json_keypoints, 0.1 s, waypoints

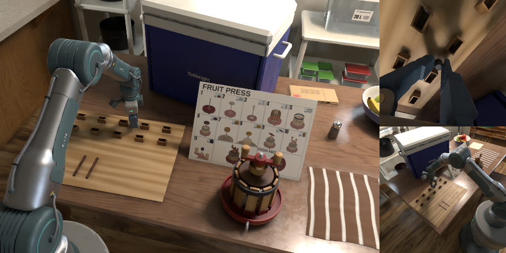R 708 -79 805, 14 3 -99, 97 21 14, 19. Base. Camera -298 -365 1706, 74 4 -67, 7 -100 2
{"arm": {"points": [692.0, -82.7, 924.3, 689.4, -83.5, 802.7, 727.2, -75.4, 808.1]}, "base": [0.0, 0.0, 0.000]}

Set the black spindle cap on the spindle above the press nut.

{"arm": {"points": [665.1, -102.6, 960.3, 671.7, -101.7, 840.0, 691.3, -97.7, 842.9]}, "base": [-0.1, -0.1, 0.000]}
